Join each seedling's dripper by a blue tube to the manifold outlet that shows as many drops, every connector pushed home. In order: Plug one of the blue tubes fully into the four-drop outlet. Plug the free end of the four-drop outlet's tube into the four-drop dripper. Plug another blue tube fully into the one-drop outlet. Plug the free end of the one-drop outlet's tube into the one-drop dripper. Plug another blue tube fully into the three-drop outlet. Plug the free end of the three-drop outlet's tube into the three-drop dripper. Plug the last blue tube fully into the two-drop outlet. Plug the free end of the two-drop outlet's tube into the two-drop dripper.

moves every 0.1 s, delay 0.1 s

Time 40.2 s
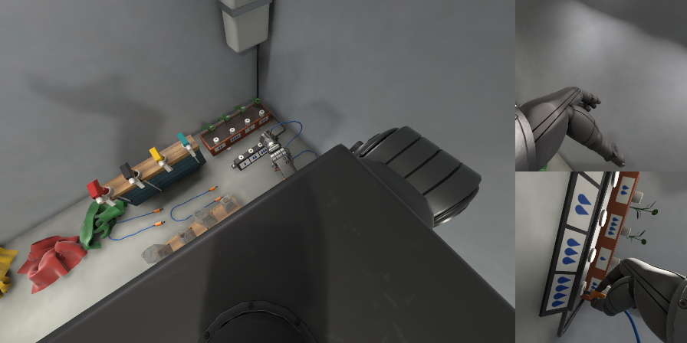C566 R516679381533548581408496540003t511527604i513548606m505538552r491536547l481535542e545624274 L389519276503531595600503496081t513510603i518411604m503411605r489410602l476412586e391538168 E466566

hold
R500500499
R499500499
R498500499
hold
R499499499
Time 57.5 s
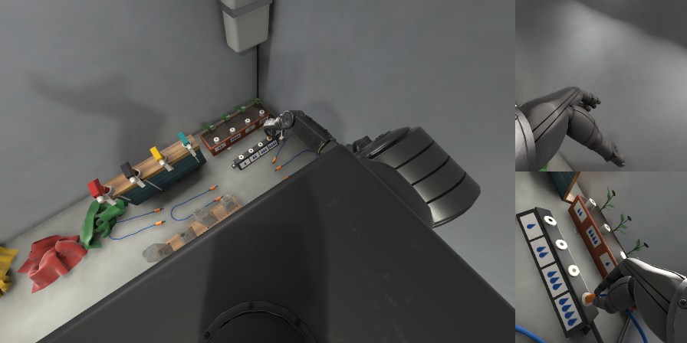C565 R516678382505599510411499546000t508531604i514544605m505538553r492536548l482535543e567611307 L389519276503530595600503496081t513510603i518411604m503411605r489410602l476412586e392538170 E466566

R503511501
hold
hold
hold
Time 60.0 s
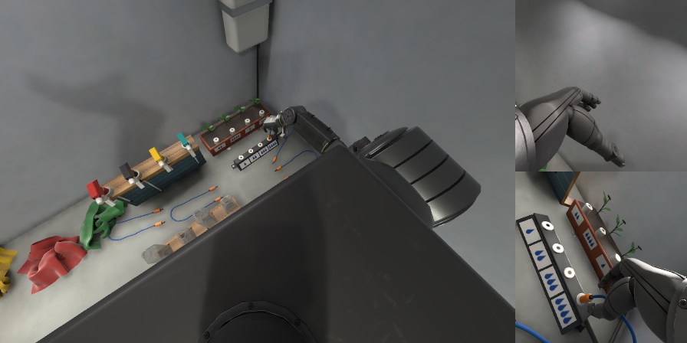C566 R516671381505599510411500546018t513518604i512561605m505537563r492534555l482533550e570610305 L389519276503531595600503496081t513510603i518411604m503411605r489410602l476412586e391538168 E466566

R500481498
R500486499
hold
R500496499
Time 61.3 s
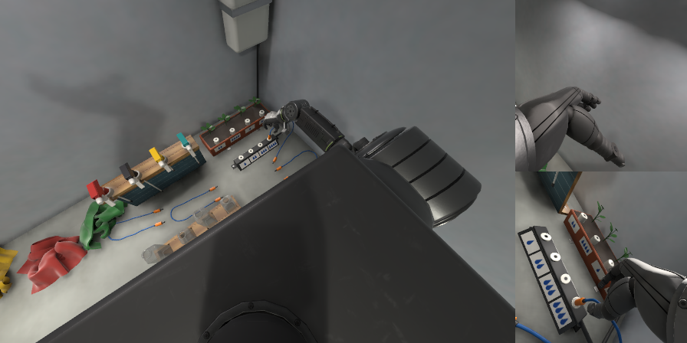C566 R516665379503600505411500546018t513518604i512560605m505537562r492534555l482533550e573609304 L389519276503531595600503496081t513510603i518411604m503411605r489410602l476412586e392538168 E466566

R512503483482500509500
R513505482481501510500
R513508482480501511500
R513510481480500511500
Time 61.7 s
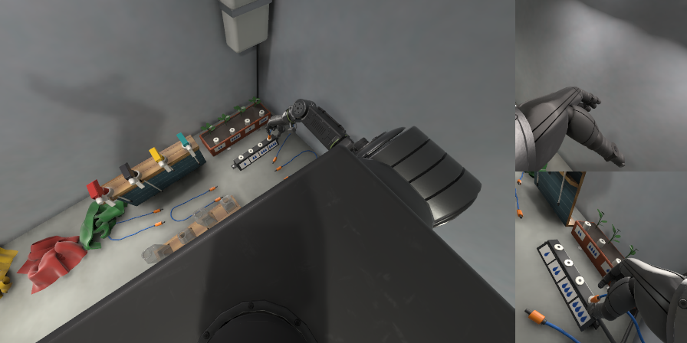C566 R520667372492598484412500547018t513518604i512560605m505537562r492534555l482533550e574608305 L389519276503531595600503496081t513510603i518411604m503411605r489410602l476412586e391538168 E466566

R512515479480500511500
R511520478480500511500
R510528476481500510500
R508533476484500509500
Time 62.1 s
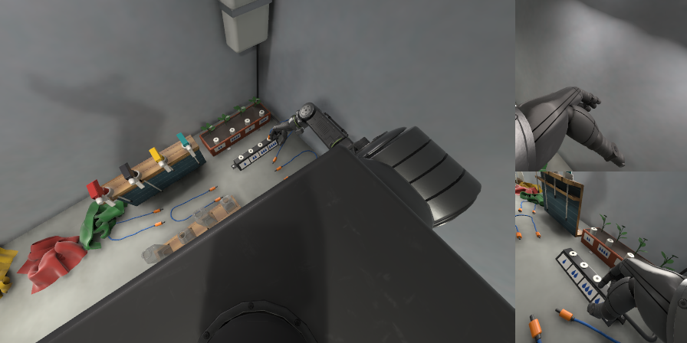C566 R523673365480590462412500547018t513518604i512560605m505537562r492534555l482533550e571609306 L389519276503531595600503496081t513510603i518411604m503411605r489410602l476412586e391538168 E466566

R505531479489500506500
R503523485
R501513491
hold
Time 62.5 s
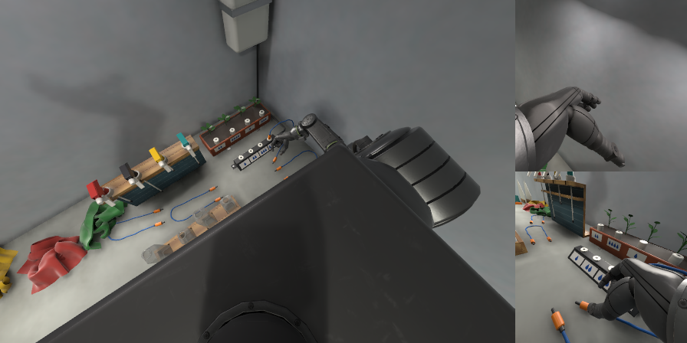C566 R524682359475585453412499547018t513518604i512560605m505537562r492534555l482533550e566610307 L389519276503531595600503496081t513510603i518411604m503411605r489410602l476412586e391538168 E466566

hold
hold
R501500500
hold
hold
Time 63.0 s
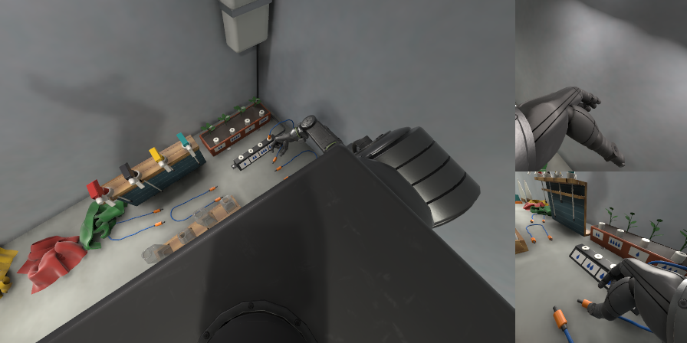C566 R524682358475585453412500547018t513518604i512560605m505537562r492534555l482533550e566610307 L389519276503531595600503496081t513510603i518411604m503411605r489410602l476412586e391538168 E466566

hold
R500503498
R499508497
R498517495500500499500
R497524493
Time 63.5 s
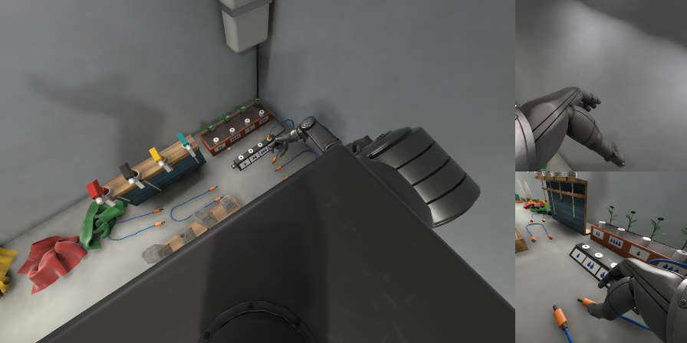C566 R524684358475585453412500547018t513518604i512560605m505537562r492534555l482533550e566611307 L389519276503531595600503496081t513510603i518411604m503411605r489410602l476412586e391538168 E466566

R497525493501499499500
R498521494
R499514496
R499509497
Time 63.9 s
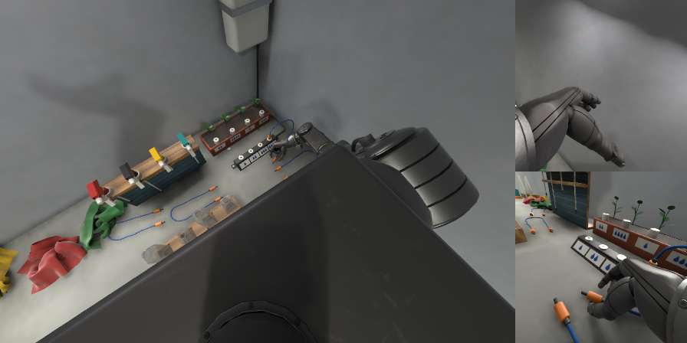C566 R523692356476585454411500546018t513518604i512560605m505537562r492534555l482533550e559611310 L389519276503531595600503496081t513510603i518411604m503411605r489410602l476412586e392538168 E466566

R500505498
hold
hold
Rt500502500i500497500
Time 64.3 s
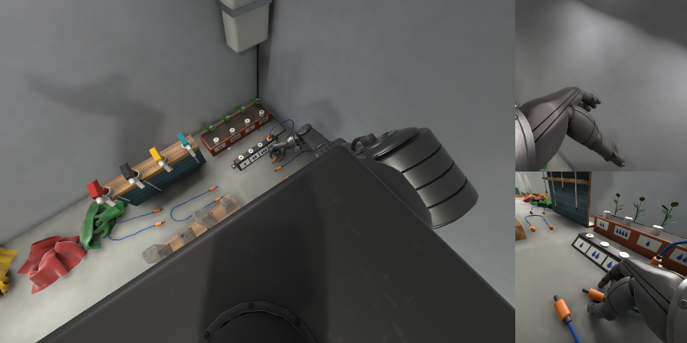C566 R523693356476585454411500546018t513518604i513560605m505537562r492534555l482533550e557611311 L389519276503531595600503496081t513510603i518411604m503411605r489410602l476412586e391538168 E466566

Rt500505500i500495500
hold
Rt499505500i500494500
Rt499504500i500493500
Rt499504500
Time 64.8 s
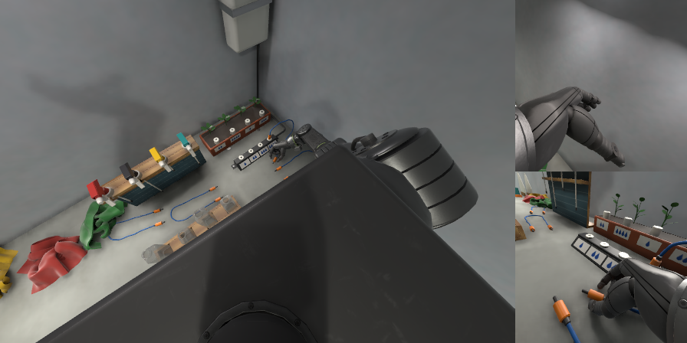C566 R523693356476585454411500546011t513523604i513558606m505537562r492534555l482533550e558611311 L389519276503531595600503496081t513510603i518411604m503411605r489410602l476412586e392538168 E466566

Rt500504500i501492499
Rt500504500i501491499
Rt500504500
Rt500501500i500498500
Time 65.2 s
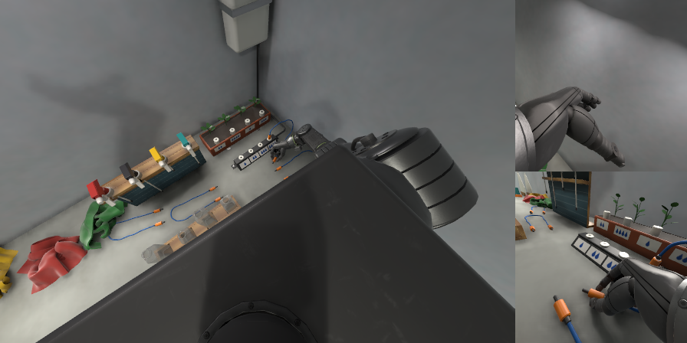C566 R523693356476585454411500546004t513526605i514550606m505537562r492534555l482533550e557611311 L389519276503531595600503496081t513510603i518411604m503411605r489410602l476412586e391538168 E466566

Rt500507497i501493497m500500499l500500499
R500501498t500514495i502486494m500500497r500500497l500500498
Rt501518493i503483492l501500498
Ri503485494m500500497l501500498
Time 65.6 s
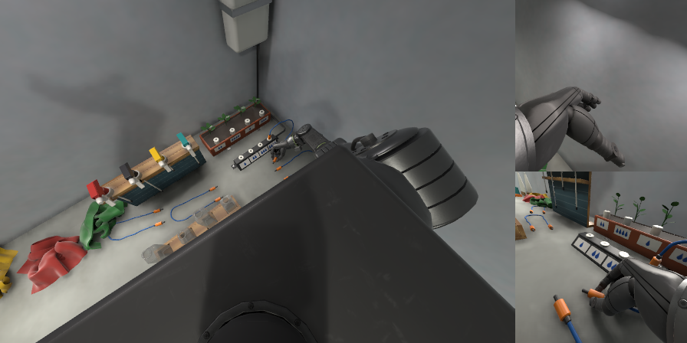C566 R523693356476586454411500546003t514527604i514548605m505537560r492534553l482533549e557611311 L389519276503531595600503496081t513510603i518411604m503411605r489410602l476412586e391538168 E466566

R500499499m500500497r500500498l501500498
R500496499t501517494i500485493r500500498
R500491500i499484493m500500497r500500498l500500498
R501483500t503514495i499486494r500500498l500500498
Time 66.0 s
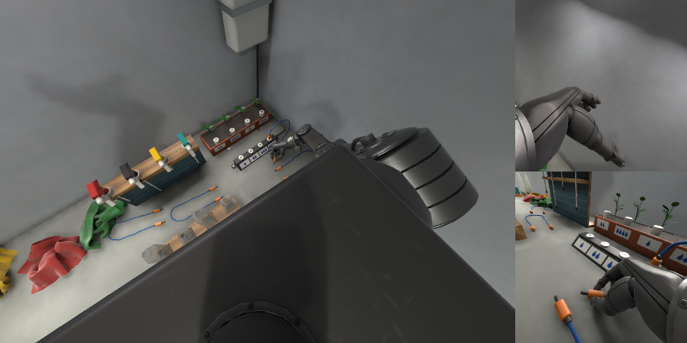C566 R523693356476585454411500546002t512528604i517548605m505537557r492534551l483533547e558611310 L389519276503531595600503496081t513510603i518411604m503411605r489410602l476412586e391538168 E466566

R501478499t504509498i499492497m500500498r500500498
R501478498t503507498i499494498m500500498r500501498l500501498
R501483498t503509497i500492497
R501490499t502508498i501493498m500501498
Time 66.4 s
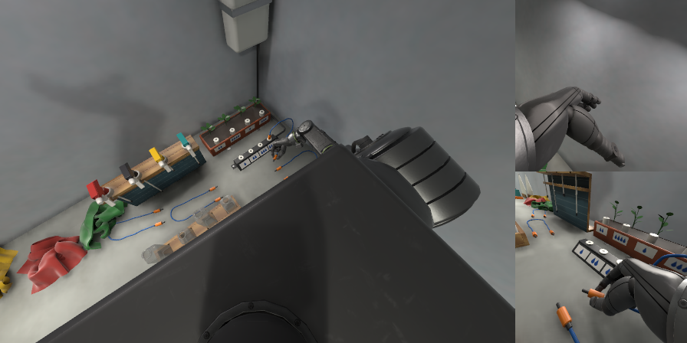C566 R523686356477586454411501546003t514527604i513549605m505537554r492534549l482534544e564612306 L389519276503531595600503496081t513510603i518411604m503411605r489410602l476412586e391538168 E466566

R500495499t501508498r499501499l500501499
hold
hold
hold
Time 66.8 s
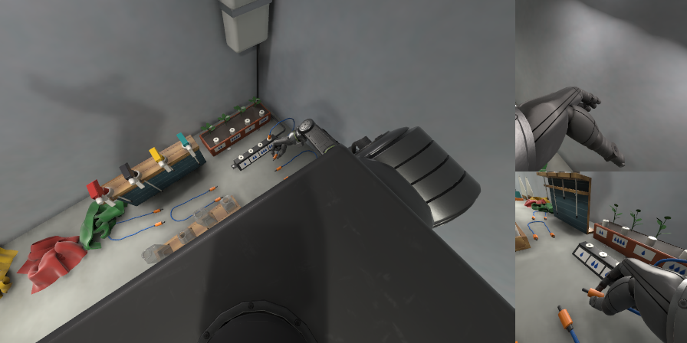C566 R523685356476585454411500546003t514528604i514549605m505538553r491536547l482535543e566612304 L389519276503531595600503496081t513510603i518411604m503411605r489410602l476412586e391538168 E466566

hold
hold
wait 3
Rt500507498
R500497500501500499500t500511497i502488496m500500501
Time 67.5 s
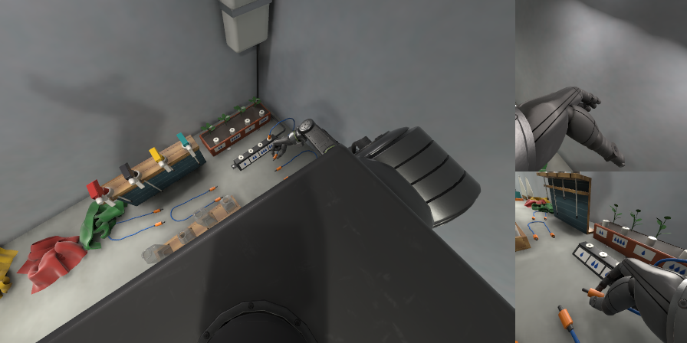C566 R523685356476585454411500546003t514528604i514549606m505538553r491536547l482535543e566612304 L389519276503531595600503496081t513510603i518411604m503411605r489410602l476412586e391538168 E466566

R499491500503500498500t500516494i502484493
R497483501507500496500i503483493
R494473502513499494500t501517494i503483493m500500499
R491468502517498492500
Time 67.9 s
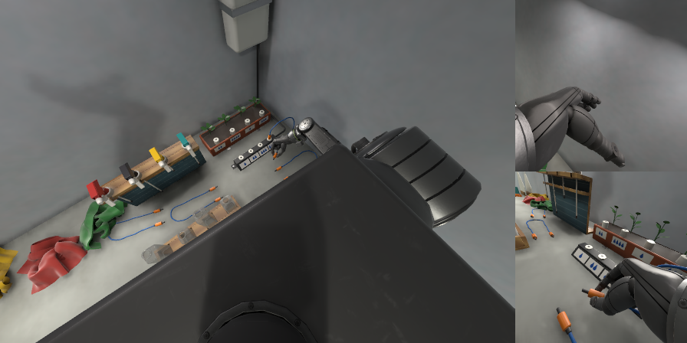C566 R522680356480589460411501546002t512528604i517548605m505538554r491536547l482535543e571612301 L389519276503531595600503496081t513510603i518411604m503411605r489410602l476412586e391538168 E466566

R488466502520498490500t503518493i500481491
R486469502521498490500t504518493i503482492r500501499
R484472503522498490500t504521492i503480491
R483476505522498490500t505524490i501476488
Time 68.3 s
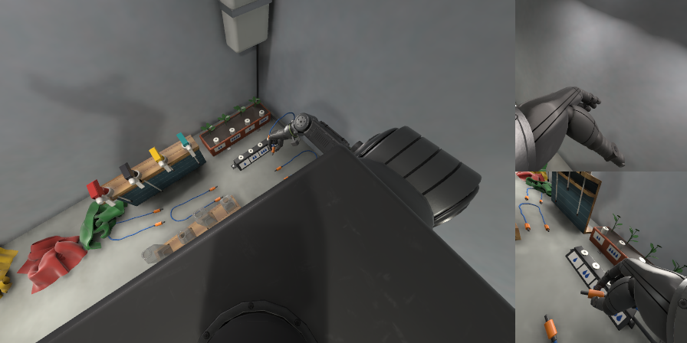C566 R518670358492598482410501544001t511529604i520548605m505538553r491536547l482535543e578610296 L389519276503531595600503496081t513510603i518411604m503411605r489410602l476412586e391538168 E466566

R483478505522498490500t507526488i499473485
R483481505522498490500t507520492i500479490
R482483505522498490500t507516494i502483493
R481484506522498490500t505517494i502484493
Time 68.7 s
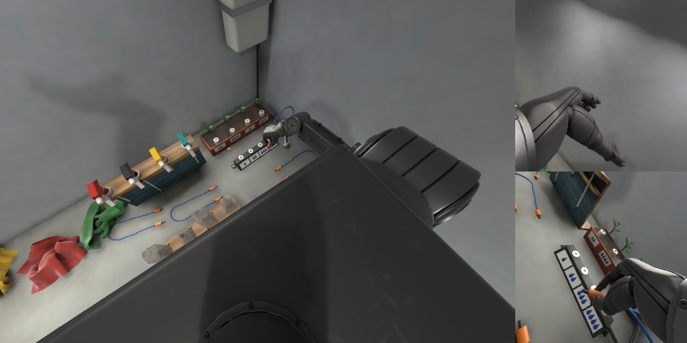C566 R513664361505600507409501542002t514528604i515548605m505538553r491536547l482535543e579611293 L389519276503531595600503496081t513510603i518411604m503411605r489410602l476412586e391538168 E466566

R480486507523498490500t503517494i501483493
R480487507523497491500
R479489508523497491500
R477490508523497490500
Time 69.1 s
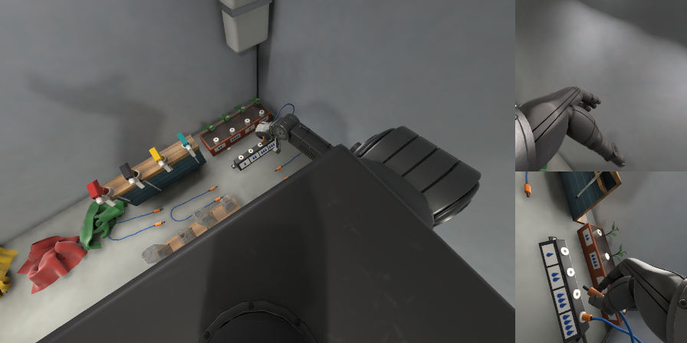C566 R507660364514595530408501540002t516528604i513549605m505538553r491536547l482535543e576613291 L389519276503531595600503496081t513510603i518411604m503411605r489410602l476412586e391538168 E466566

R476491510523497490500t499517494i503483493
R473492511523497490500t499518493i503481492
R471493513523497491500t499517494i503483493
R466496515523497491500t500520492i503479490
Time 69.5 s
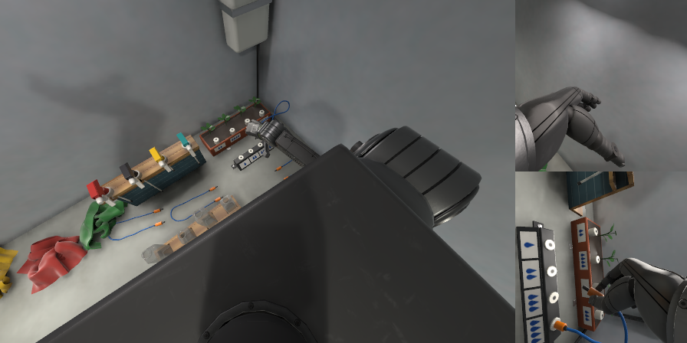C566 R498656369523579556407501537002t515528604i516549606m505538553r491536547l482535543e565619288 L389519276503531595600503496081t513510603i518411604m503411605r489410602l476412586e391538168 E466566

R461498519523496492500t501524490i502475487
R455501522522496492500t502527487i505473485
R450507525520495493500t503530485i506470483e447505509
R449512525517495494500t503533482i507468479e451499518
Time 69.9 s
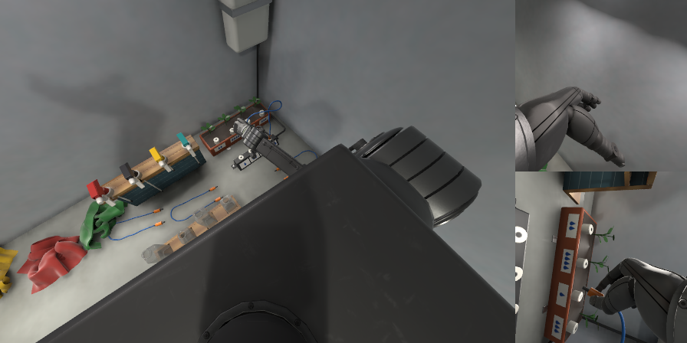C566 R483656377527560575406501534001t515529604i514548605m505538553r491536547l482535543e549622289 L389519276503531595600503496081t513510603i518411604m503411605r489410602l476412586e391538168 E466566

R455517522513495496500t503534481i507466478e460494525
R466518517508496498500e470492524
R480516511504498499500e480493519
R490512506e488495512
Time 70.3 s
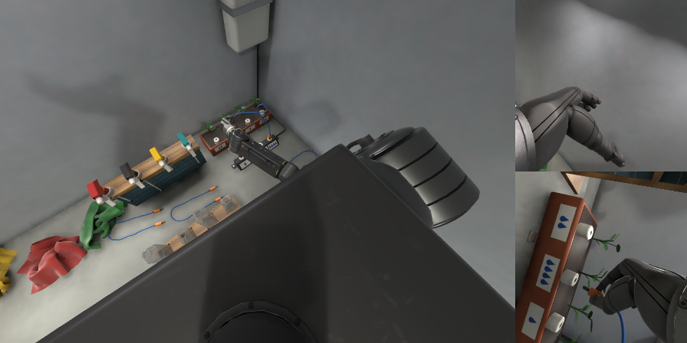C566 R471661383526550583404501530001t515529604i513548605m505538553r491536547l482535543e540620294 L389519276503531595600503496081t513510603i518411604m503411605r489410602l476412586e392538168 E466566

hold
hold
Rt501528486i506471483
Rt499520492i504478490m500501499l500501499
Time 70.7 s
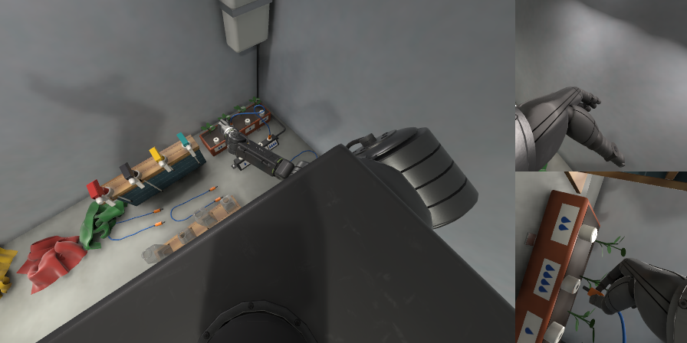C566 R469663384526549583404501529001t515529604i513548605m505538553r491536547l482535543e536619297 L389519276503531595600503496081t513510603i518411604m503411605r489410602l476412586e392538168 E466566

Rt498515494i503483492
hold
Ri503482492m500499501
hold
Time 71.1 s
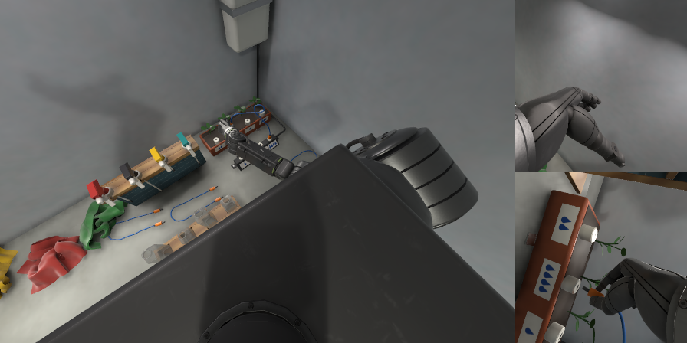C566 R469663384526550583404501529003t514528604i515548605m505538552r491536547l482536542e536619297 L389519276503531595600503496081t513510603i518411604m503411605r489410602l476412586e392538168 E466566

hold
hold
Rt504516495l500499501
hold
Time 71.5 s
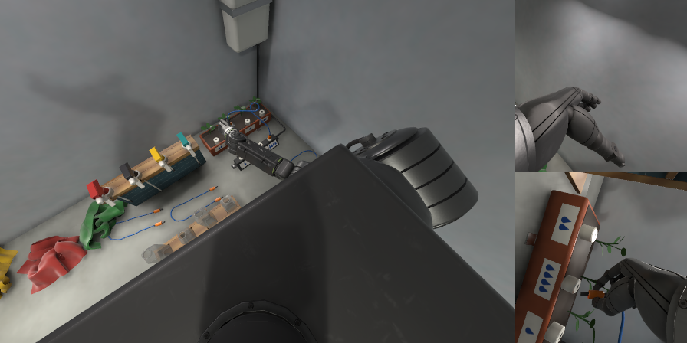C566 R469663384526550583404501529001t510529604i519547605m505538553r491536547l481536542e536619297 L389519276503531595600503496081t513510603i518411604m503411605r489410602l476412586e392538168 E466566

Rt506516494
hold
Rt506517494
hold
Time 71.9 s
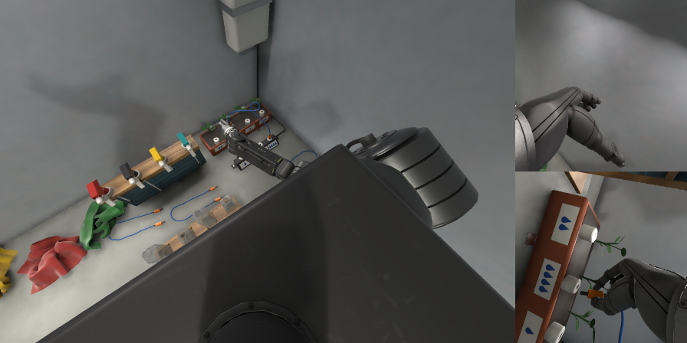C566 R469663384526550583404501529001t512528604i519548605m505538553r491536547l481535543e536619297 L389519276503531595600503496081t513510603i518411604m503411605r489410602l476412586e392538168 E466566

R500501500
R499502501e499498505
R497503502t505518494e497496508
R496504504e495495510
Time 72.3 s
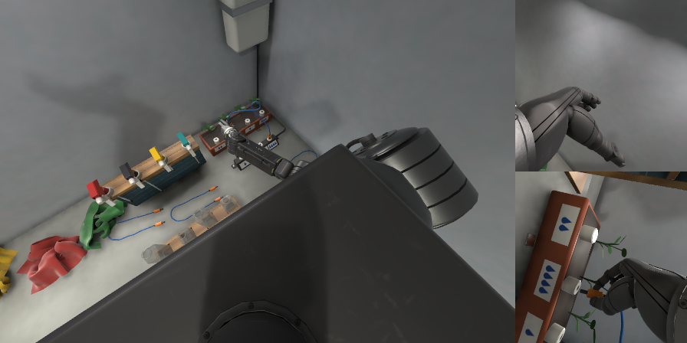C566 R469664385526549583404501529002t514528604i519548605m505538553r491536547l481535543e536619298 L389519276503531595600503496081t513510603i518411604m503411605r489410602l476412586e391538168 E466566

R495504504
R496504503
R498502502t504518493
hold
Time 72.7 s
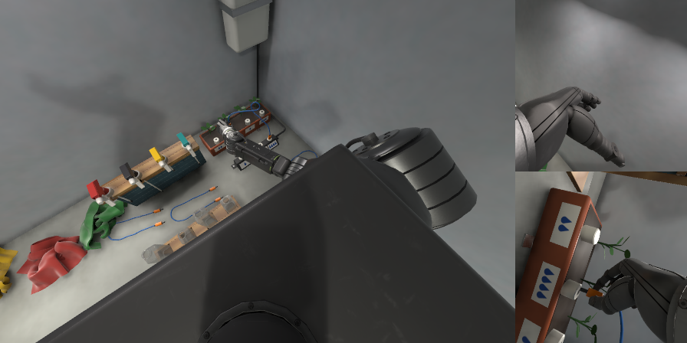C566 R467665386526549583404501529002t515527605i519548605m505538553r491536547l481535543e534618300 L389519276503531595600503496081t513510603i518411604m503411605r489410602l476412586e392538168 E466566

hold
Rt506521491i499480490
Rt506525489i500477488
Rt506528487i502474486
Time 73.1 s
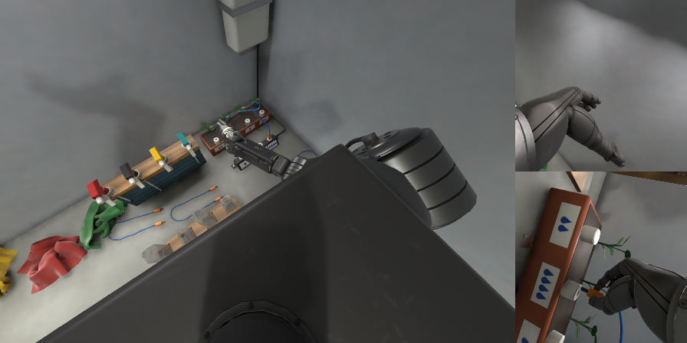C566 R467665386526550583404501529002t519528604i514548605m505538553r491536547l481535543e534618300 L389519276503531595600503496081t513510603i518411604m503411605r489410602l476412586e392538168 E466566

Rt501523490i504480491
Rt495515495i503486494
Rt492513496i503485494
Rt491513496i503484493
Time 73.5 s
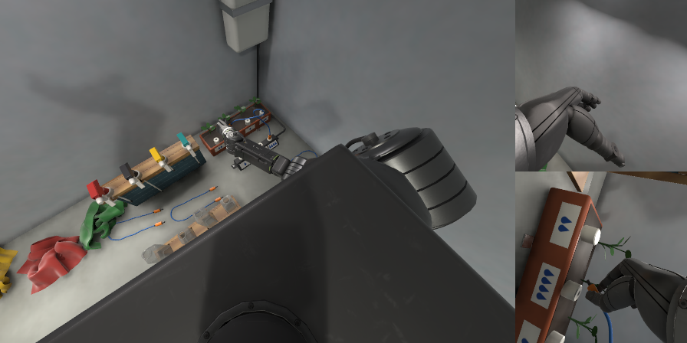C566 R467665386526550583404501529000t524530603i514548605m505538553r491536547l481535543e534618300 L389519276503531595600503496081t513510603i518411604m503411605r489410602l476412586e392538168 E466566

Rt492514495i502482492
hold
hold
hold
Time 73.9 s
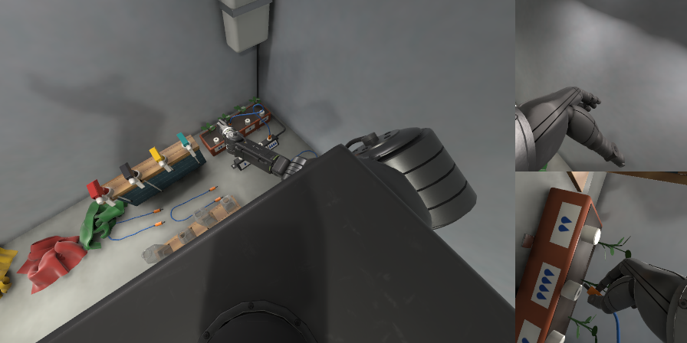C566 R467665386526550583404501529002t517528604i514548605m505538553r491536547l481535543e534618300 L389519276503531595600503496081t513510603i518411604m503411605r489410602l476412586e392538168 E466566

hold
hold
hold
hold
R502498499
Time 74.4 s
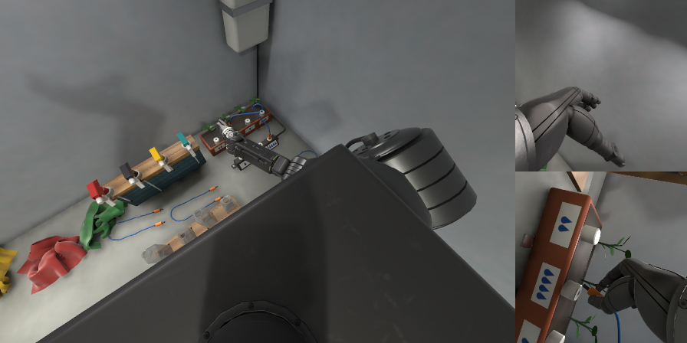C566 R467665386526550583404501529002t517528604i514548605m505538553r491536547l481535543e534618300 L389519276503531595600503496081t513510603i518411604m503411605r489410602l476412586e392538168 E466566

R503497499t497517494i502483493
R505497499
R507497499
R509498499
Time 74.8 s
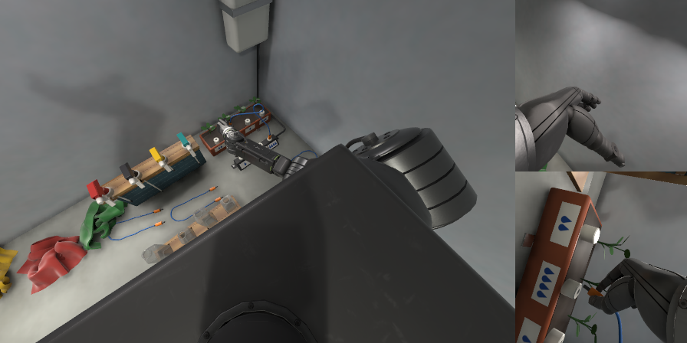C566 R468665386526550583404501529002t516528604i513549605m505538553r491536547l481535543e535618300 L389519276503531595600503496081t513510603i518411604m503411605r489410602l476412586e392538168 E466566

R510499499
R509500499
R507500499
R505500499
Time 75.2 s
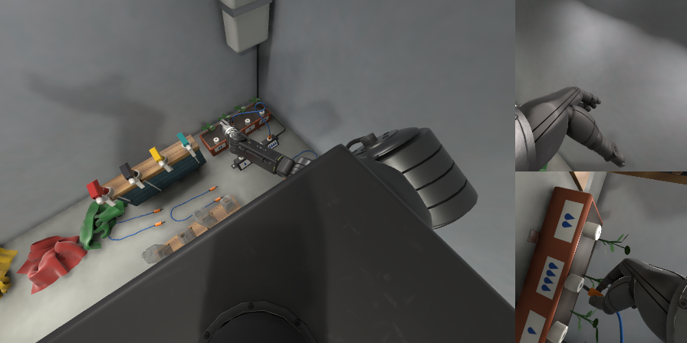C566 R470664386526550583404501529002t515528604i513549605m505538553r491536547l481535543e538618300 L389519276503531595600503496081t513510603i518411604m503411605r489410602l476412586e392538168 E466566

hold
hold
Rt498516494
hold
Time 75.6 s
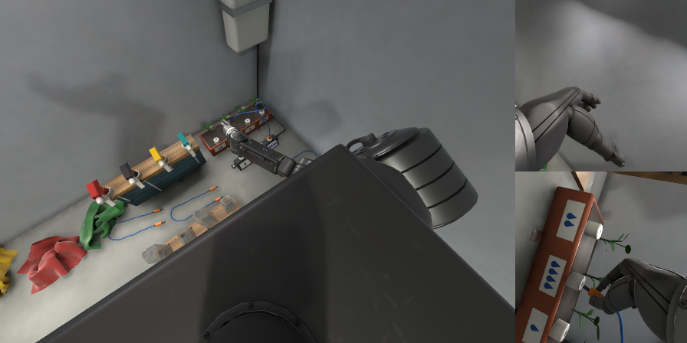C566 R471665385526550583404501529002t515528604i513549605m505538553r491536547l481535543e538618299 L389519276503531595600503496081t513510603i518411604m503411605r489410602l476412586e392538168 E466566

hold
hold
hold
hold
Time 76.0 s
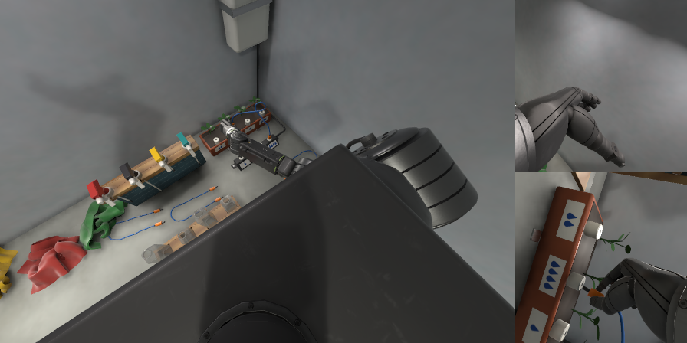C566 R471665385526550583404501529002t514528604i513549605m505538553r491536547l481535543e538618299 L389519276503531595600503496081t513510603i518411604m503411605r489410602l476412586e392538168 E466566

hold
R500500500
R499500500
R498501500
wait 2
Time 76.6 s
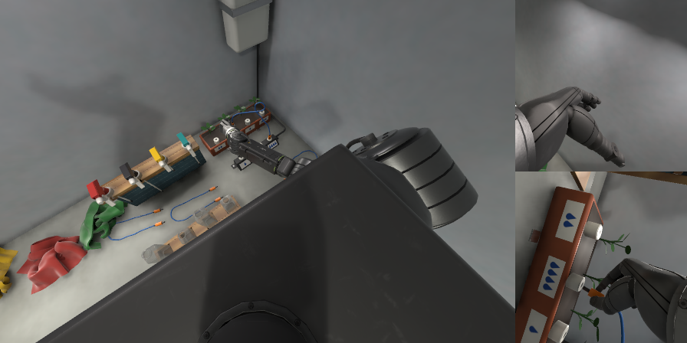C566 R470665386526550583404501529002t514528604i513549605m505538553r491536547l481535543e537618300 L389519276503531595600503496081t513510603i518411604m503411605r489410602l476412586e392538168 E466566

hold
hold
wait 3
R500500499t498516494i503482492
R500501498
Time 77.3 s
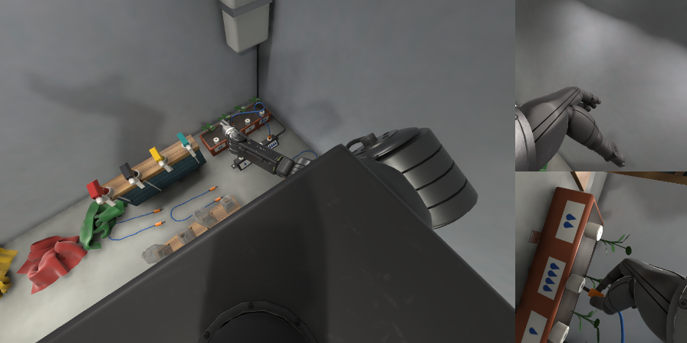C566 R470665386526550583404501529002t514528604i514549605m505538553r491536547l481535543e537618300 L389519276503531595600503496081t513510603i518411604m503411605r489410602l476412586e392538168 E466566

R500502498
Rt503516494i496484493
R500502498t508516494
R500502498t510516494
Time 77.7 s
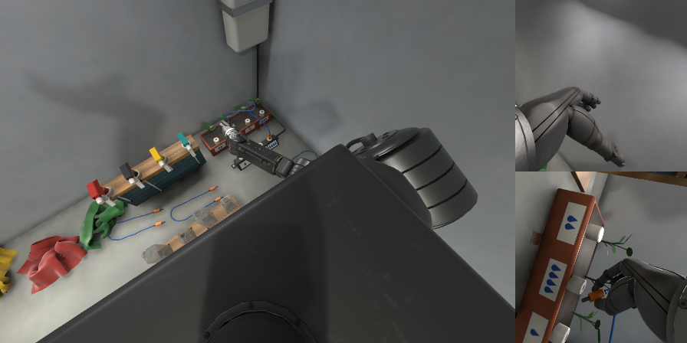C566 R470666385526550583404501529000t507530603i518547605m505538553r491536547l481535543e536618299 L389519276503531595600503496081t513510603i518411604m503411605r489410602l476412586e392538168 E466566

R500502497t511515495
R500501497
hold
Rt509520492i500479490
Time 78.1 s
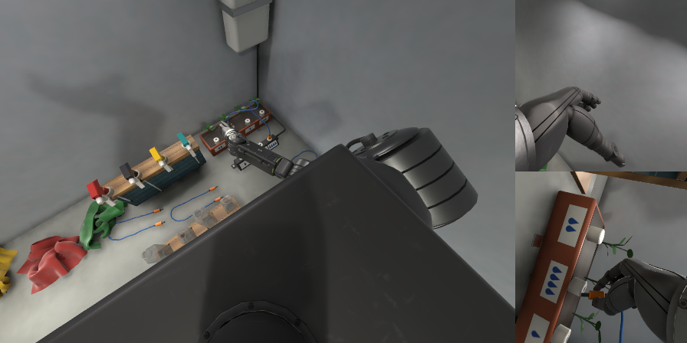C566 R469666384526549583404501529001t510529604i517548606m505538553r491536547l481535543e536619299 L389519276503531595600503496081t513510603i518411604m503411605r489410602l476412586e392538168 E466566

Rt510524490i501476487
Rt511527487i503473484
Rt512531484i505471482
Rt512534481i506469480
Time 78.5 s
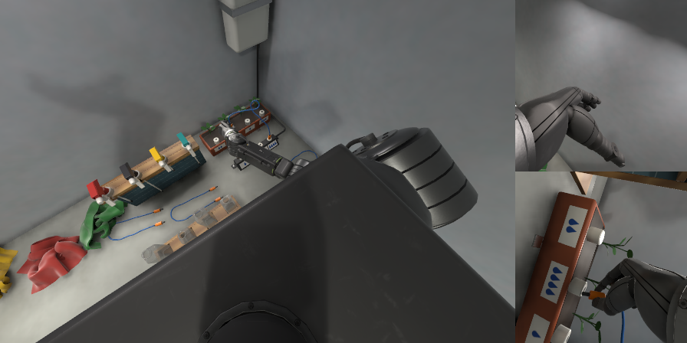C566 R469666384526549583404501529001t510528604i514547605m505538553r491536547l481535543e536619299 L389519276503531595600503496081t513510603i518411604m503411605r489410602l476412586e391538168 E466566

Rt512536479i507469479
Rt513536479
Rt513535480
hold
